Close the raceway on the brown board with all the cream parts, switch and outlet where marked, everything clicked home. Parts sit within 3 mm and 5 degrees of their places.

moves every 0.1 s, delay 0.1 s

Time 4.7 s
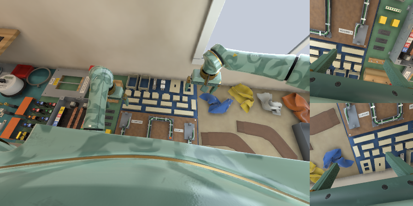C563 R554636334500600501401500514110e601553287 L450651326500600500401500514110e446606254

hold
B498501495
B493505483
R500499499 B487511467
B481517452
L498499497 B476521440
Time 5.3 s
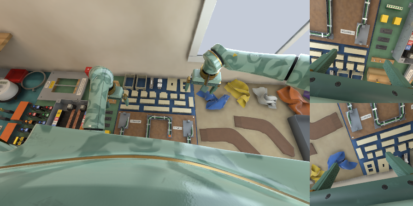C563 R554636334500600500401500514110e601553289 L450651326500600500401500514110e446606253

B473523433
B472524429
B473524430
B475522436
B478518446
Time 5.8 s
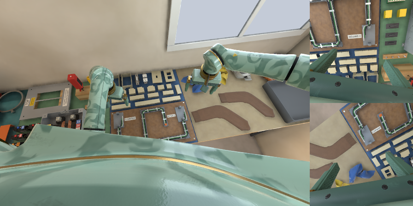C563 R554636335500600501401500514110e601553291 L450651326500600500401500514110e447606254

B483513459
B490508474
hold
hold
hold
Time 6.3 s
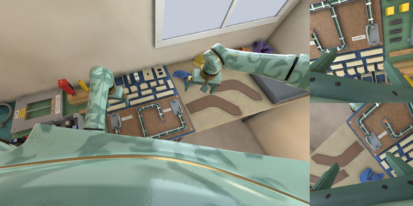C563 R554636335500600501401500514110e602553288 L450651326500600500401500514110e446606254

hold
hold
hold
hold
hold
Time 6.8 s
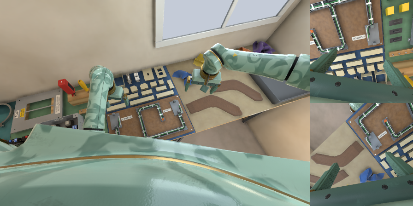C563 R554636335500600501401500514110e602553288 L450651326500600500401500514110e446606254

R508498487
R517497471
R527495457
R532495449
R534494447
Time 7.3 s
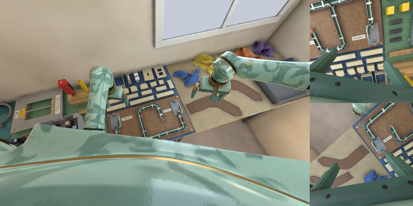C563 R562635322500600501401500514110e611551281 L450651326501600500401500514110e446606254

R533494446499500500500
R533494446
R532495447
R528496454
R522497464
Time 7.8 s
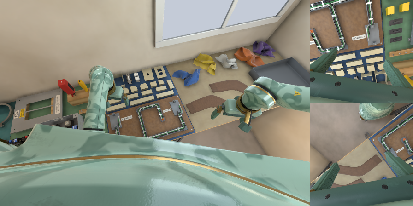C563 R579632294500600501401500514110e630545257 L450651326501600500401500514110e446606254

R512498480499500500500
R504499493
hold
hold
hold
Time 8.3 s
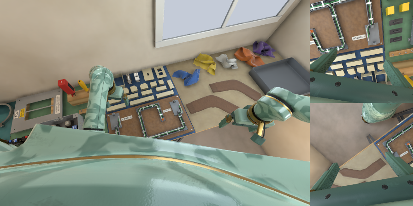C563 R583631287500600500401500514110e634543247 L450651326500600500401500514110e446606254

L502498502501501500500
L507495509503504499500
L514490519505508498500e493498511
L521484527508513497500e488497518
L528479532510517497500e485495522
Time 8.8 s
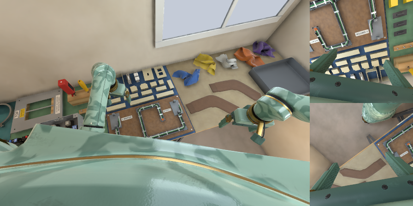C563 R583631287500600500401500514110e634543247 L455648331502600505403501523110e445606256

L534476534511521496500e482493527
L539474533512524497500e479490531
L540475529511527498500e475487534
L538478522510529499500e473483536
L533484515508530500500e470479536
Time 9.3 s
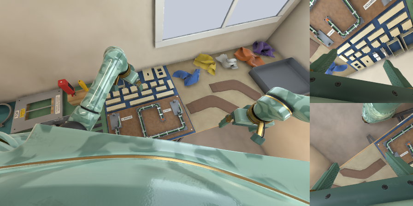C563 R583631287500600500401500514110e634543247 L473636348512597522421497561110e435601271

L524491508505529501500e468474535
L512498502502527503500e466470533
L498505498500524505500e465467530
L483512495498521507500e464465526
L469516494496517507500e465463522
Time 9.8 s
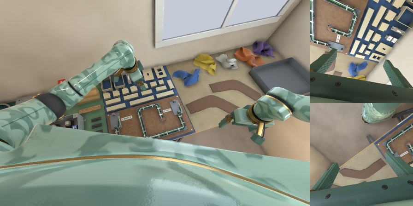C563 R583631287500600500401500514110e634543247 L481635350516597520458488590110e419588289

L458517494494512507500e466462517
L449516494493508507500e468463512
L444514494493504506500e470466507
L443512494493501505500e473469503
L446508494494499505500e476472501
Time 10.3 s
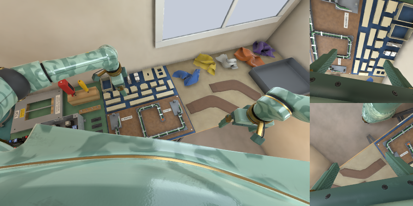C563 R583631287500600500401500514110e634543247 L456643347506600508475494597110e402569297

L451506494495498504500e480476499
L459504494496497503500e484481497
L468502495497497502500e488485497
L478501496e492490499
L488500498499499501500
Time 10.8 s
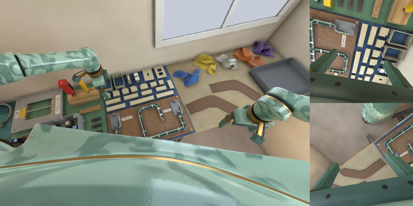C563 R583631287500600500401500514110e634543247 L434646344501600500471500596110e392558296

hold
hold
L500500500
hold
hold
R500503500e500506499 L500503500e499505498
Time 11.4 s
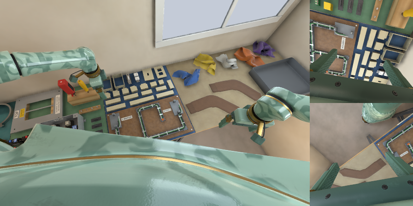C563 R583631287500600500401500514110e634543247 L432646344500600500471500596110e391556296

R500509500e500512498 L500508500e499513497
R500514499e500518498 L500514499e499519497
R500518499e500522498 L500518499e499523497
R500523500e500525498 L500523500e500527497
R500527500e499527500 L500527500e501529497
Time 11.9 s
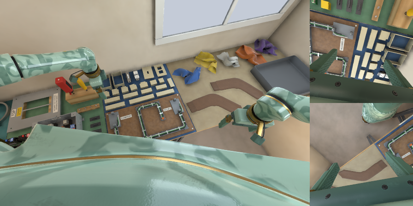C563 R583631287500600500401500514110e634543246 L432646344500600500471500596110e391557295

R500526500e499526500 L500526500e501528498
R500523500e500525499 L500523499e500526498
R500521500e500523499 L500521500e499524498
R500521499e500523499 L500521500e499523499
R500521499e500523499 L500522499e499524499
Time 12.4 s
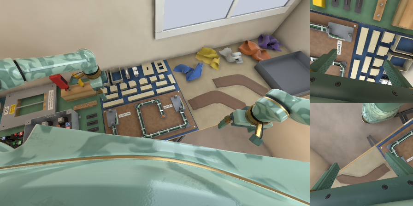C563 R583633286500600500401500514110e634545246 L432648344500600500471500596110e391560293

R500522500e500524499 L500522499e499524499
R500522500e500524500 L500522500e500524499
R500521499e500523500 L500520500e499523499
R500521499e501523499 L500521500e499524499
R500521500e501523500 L500521499e499524499
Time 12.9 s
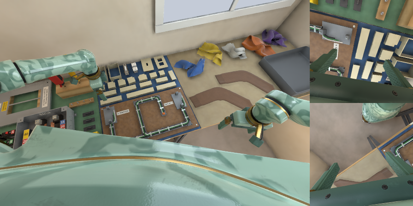C563 R583633285500600500401500514110e634546244 L432648343500600500471500596110e391561292

R500521500e500523500 L500521500e499524499
R500521500e500523500 L500522500e499524499
R500522500e500524500 L500523500e499524500
R500522499e500525500 L500522500e499524500
R500521499e501524499 L500520500e498524499
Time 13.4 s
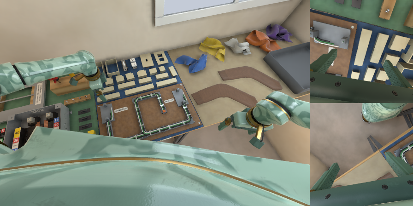C563 R583633284500600500401500514110e634546243 L432648341500600500471500596110e390562291

R500521500e501524499 L500520499e498524499
R500519500e501523499 L500519499e498523499
R500515500e501520499 L500515500e497521499
R500509500e501514499 L500509500e498515499
Re500507499
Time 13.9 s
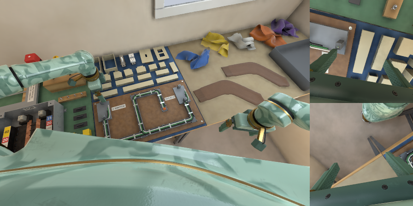C563 R583631283500600500401500514110e635547241 L432645340500600499471501596110e389562288

hold
hold
hold
hold
L500496500
L500491500
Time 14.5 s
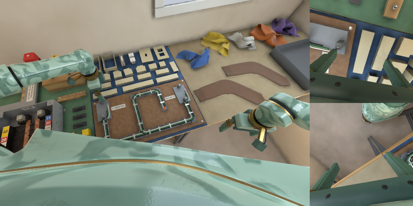C563 R583631282500600500401500514110e635548240 L432645339500600499471501596110e389563288

L500496502502500500500
L500506503502500500460
L500511503501500500460
L500510501500500500460
L500506500500500500463
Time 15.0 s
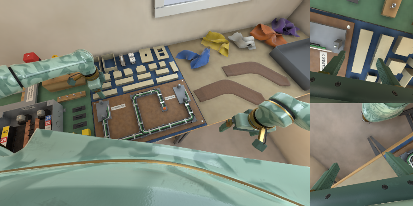C563 R583631282500600500401500514110e635548240 L432646341500600501471499596064e389563288

hold
hold
hold
hold
L500508500
L500516500
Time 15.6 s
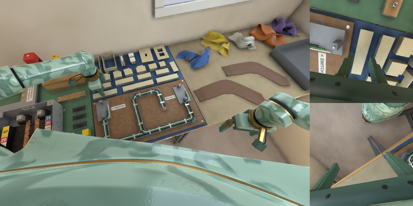C563 R583631282500600500401500514110e635548240 L432647341500600501471499596037e389564288

L501518499
L500515500
L500512500
L500510499
L500507499
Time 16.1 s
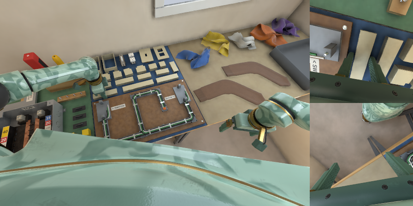C563 R583631282500600500401500514110e635548240 L432655341500600501471499596037e392568288

L500505500
L500504500
hold
hold
L500501500
L500499500500500500487
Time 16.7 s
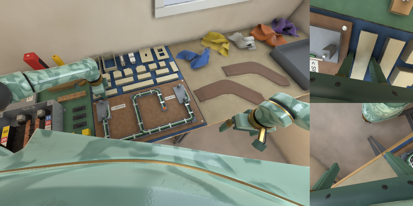C563 R583631283500600500401500514110e635548240 L432656341500600500471500596037e393569289

hold
L500498500
hold
L500499500
L500500500501500500490
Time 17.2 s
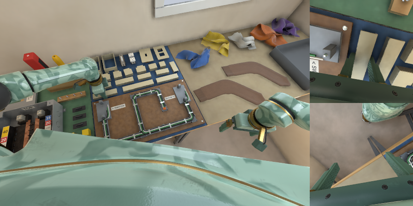C563 R583631282500600500401500514110e635548240 L432656341500600500471500596030e393569289

hold
hold
L500499500
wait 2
L500492500
L500482499
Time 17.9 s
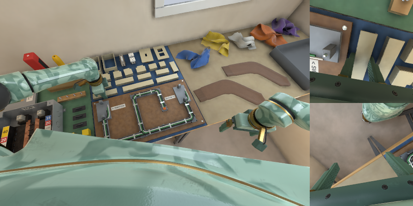C563 R583631282500600500401500514110e635548240 L432656341500600501471499596030e393569288

L502471496
L506464489
L513465477
L521472465
L527484455
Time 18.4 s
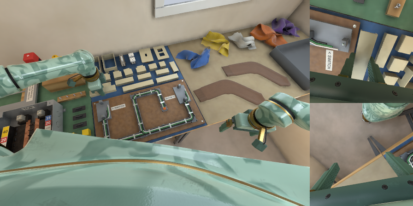C563 R583631282500600500401500514110e635548240 L435641336500600502471499596030e386562287

L530494449
L532499447
L532501446
L532503447499500500500
L530507449
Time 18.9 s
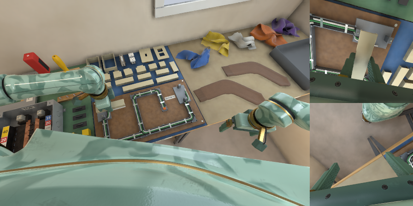C563 R583631282500600500401500514110e635548240 L450637310500600502471498596030e385564284

L526512456
L522517464
L515519474
L510517483
L505510491
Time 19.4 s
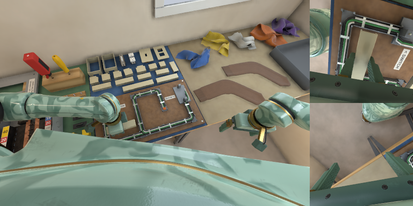C563 R583631282500600500401500514110e635548240 L463644289500600501471499596030e392574282

hold
hold
hold
hold
L504500489500500498500
L507501479501500496500
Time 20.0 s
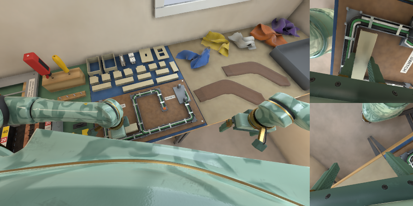C563 R583631282500600500401500514110e635548240 L464647287500600501471499596030e393576282

L507502478501500496500
L505503484500500497500
L504505491500500498500
L501506497
L498505500
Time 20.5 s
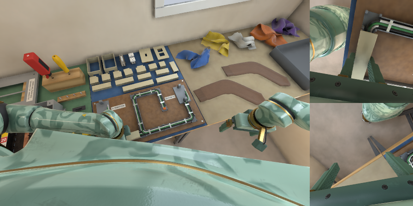C563 R583631282500600500401500514110e635548240 L467649279505600502471500596030e393579278

L497503499
L498505499500500502500
L499509499499500503500
L500513499499500503500
L500513500499500502500
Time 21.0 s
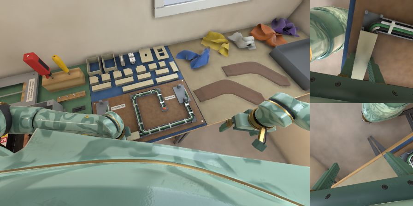C563 R583631282500600500401500514110e634548240 L466652279503600501471500596030e394580277

L500511500
L499514499500500500500
hold
L499513499
L499508499
L499502499
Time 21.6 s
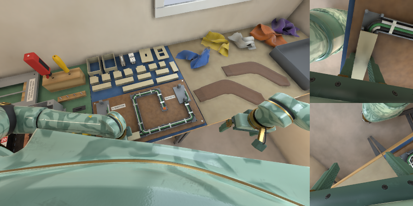C563 R583631283500600500401500514110e634548241 L466653279501600501471500596030e395581278

L499501499
hold
hold
hold
L500501499500500500511
L500502499
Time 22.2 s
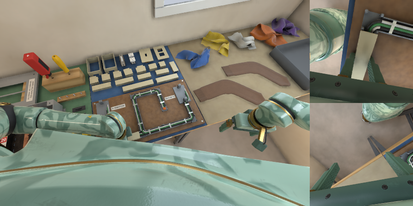C563 R583631282500600500401500514110e635548240 L466653279501600500471500596030e395581278

L500501499
L500499498
L500489498
L499478502
L493474514
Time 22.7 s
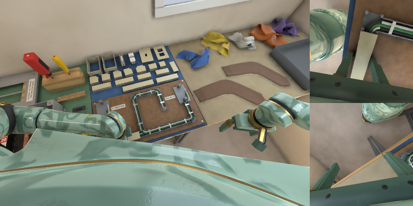C563 R583631282500600500401500514110e635548240 L466652279501600500471500596041e395581278

L486476527500500500497
L478480539
L473483549
L471487553500500501500
L471491554
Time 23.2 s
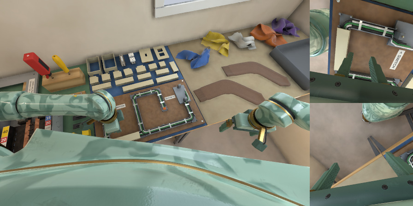C563 R583631282500600500401500514110e635548240 L458640294501600500471500596038e388570282

L470496555
L470498555
L469499555
L470500555
L470503554
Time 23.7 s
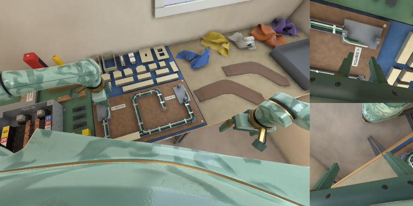C563 R583631282500600500401500514110e635548240 L442638323501600500471500596038e384561285

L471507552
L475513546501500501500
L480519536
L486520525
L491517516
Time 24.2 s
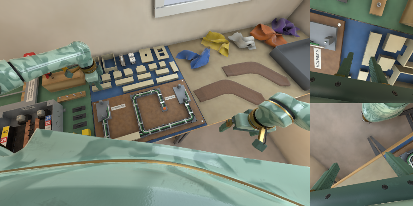C563 R583631282500600500401500514110e635548240 L429643348501600500471500596038e391563291

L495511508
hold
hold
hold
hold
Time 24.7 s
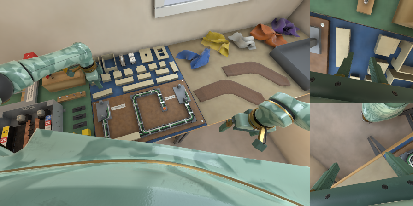C563 R583631282500600500401500514110e635548240 L426648353500600500471500596038e395566293

hold
hold
L500493488500498500500
L500486476500495500500
L499485469500493500500
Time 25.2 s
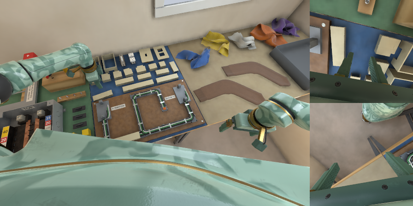C563 R583631282500600500401500514110e635548240 L426647351500600501470499595038e393565292

L499488468499493500500
L499492473499495500500
L499497480499496500500
L500500489
L500500496
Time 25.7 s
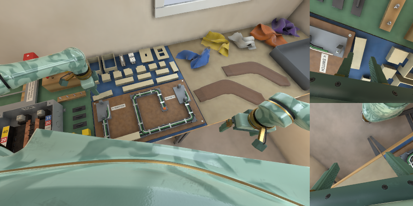C563 R583631282500600500401500514110e635548240 L426641338500600501461499592038e384561284

hold
hold
L505499502
L510499503
L511500503
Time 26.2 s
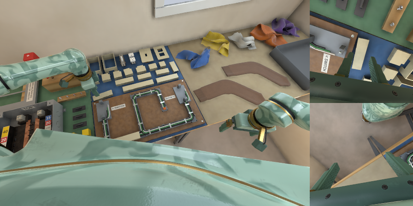C563 R583631282500600500401500514110e635548240 L427641337500600500460500592038e384561284

L509500503
hold
hold
hold
L500508499
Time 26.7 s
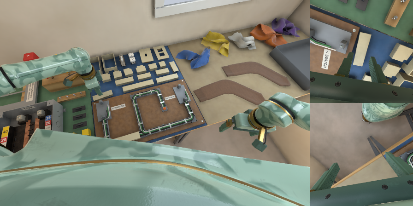C563 R583631282500600500401500514110e635548240 L430641338500600500460500592038e386562286

L500516499
L499516500
L500511500
L500513499e504503502
L500517499
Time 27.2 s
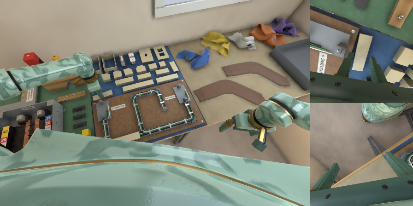C563 R583631282500600500401500514110e635548240 L430648338500600500460500592038e388565286

L500514500
L500508500
L500503500
L499500500500500500484
hold
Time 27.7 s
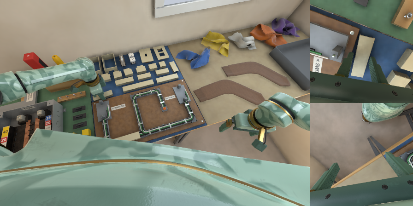C563 R583631282500600500401500514110e635548240 L430653338500600500460500592038e390567287

hold
hold
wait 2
L500485499
L500471500
L501464500
